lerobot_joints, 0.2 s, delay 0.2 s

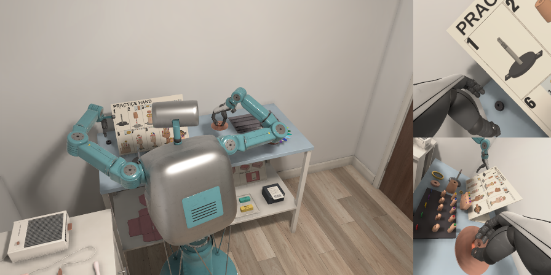R joints -15 81 68 128 110 -85 -4, 399 -351 166, 0 0 -100, 76 64 0, 18, tips 15 30 124, 24 63 125, 6 64 125. L joints 128 39 -107 76 90 -57 27, 710 243 119, -1 0 -100, -98 20 1, 73, tips 15 -3 125, 23 -89 126, 6 -92 125. Torso joints 134. Base. Camera -1024 418 1221, 73 -35 -58, -45 -89 -2
{"right_j1.pos": -15.2, "right_j2.pos": 81.0, "right_j3.pos": 68.5, "right_j4.pos": 128.0, "right_j5.pos": 109.9, "right_j6.pos": -85.4, "right_j7.pos": -3.7, "right_grip.pos": 19, "right_thumb_x.pos": 15.5, "right_thumb_y.pos": 30.2, "right_thumb_z.pos": 124.3, "right_index_x.pos": 23.9, "right_index_y.pos": 62.8, "right_index_z.pos": 125.0, "right_middle_x.pos": 6.5, "right_middle_y.pos": 64.0, "right_middle_z.pos": 125.3, "left_j1.pos": 128.0, "left_j2.pos": 39.2, "left_j3.pos": -107.4, "left_j4.pos": 75.7, "left_j5.pos": 90.2, "left_j6.pos": -56.9, "left_j7.pos": 27.4, "left_grip.pos": 76, "left_thumb_x.pos": 15.3, "left_thumb_y.pos": -3.0, "left_thumb_z.pos": 124.6, "left_index_x.pos": 23.5, "left_index_y.pos": -89.2, "left_index_z.pos": 125.6, "left_middle_x.pos": 6.3, "left_middle_y.pos": -92.3, "left_middle_z.pos": 125.4, "t1.pos": 133.7, "forward.pos": 0.0, "left.pos": 0.0, "turn_left.pos": 0.0}

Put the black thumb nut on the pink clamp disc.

{"right_j1.pos": -15.2, "right_j2.pos": 80.9, "right_j3.pos": 68.6, "right_j4.pos": 128.0, "right_j5.pos": 110.0, "right_j6.pos": -85.5, "right_j7.pos": -3.7, "right_grip.pos": 4, "right_thumb_x.pos": 15.6, "right_thumb_y.pos": 38.1, "right_thumb_z.pos": 122.4, "right_index_x.pos": 23.8, "right_index_y.pos": 60.0, "right_index_z.pos": 124.3, "right_middle_x.pos": 6.3, "right_middle_y.pos": 59.3, "right_middle_z.pos": 123.5, "left_j1.pos": 114.0, "left_j2.pos": 31.0, "left_j3.pos": -100.3, "left_j4.pos": 54.6, "left_j5.pos": 104.3, "left_j6.pos": -50.6, "left_j7.pos": -9.7, "left_grip.pos": 47, "left_thumb_x.pos": 15.3, "left_thumb_y.pos": -17.1, "left_thumb_z.pos": 124.5, "left_index_x.pos": 23.5, "left_index_y.pos": -76.7, "left_index_z.pos": 125.7, "left_middle_x.pos": 6.3, "left_middle_y.pos": -79.4, "left_middle_z.pos": 125.4, "t1.pos": 133.6, "forward.pos": -0.1, "left.pos": 0.1, "turn_left.pos": 0.0}
